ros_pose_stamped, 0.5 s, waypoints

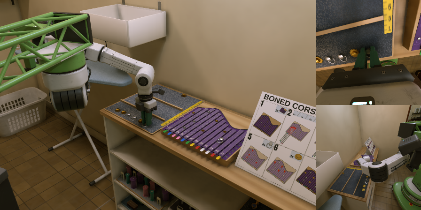R 691 -109 24, 0 0 -100, -39 -92 0, 15. Base. Camera -361 -617 752, 81 34 -48, 38 -93 -3
pose: {position: {x: 0.6912, y: -0.1094, z: 0.0241}, orientation: {x: 0.980, y: -0.198, z: -0.002, w: 0.000}}
gripper: {position: 0.0149}
base: {forward: 0.0000, left: 0.0000, turn_left: 0.000}

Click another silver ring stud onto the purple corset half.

pose: {position: {x: 0.6872, y: -0.1345, z: 0.0717}, orientation: {x: 0.980, y: -0.198, z: -0.001, w: 0.000}}
gripper: {position: 0.0000}
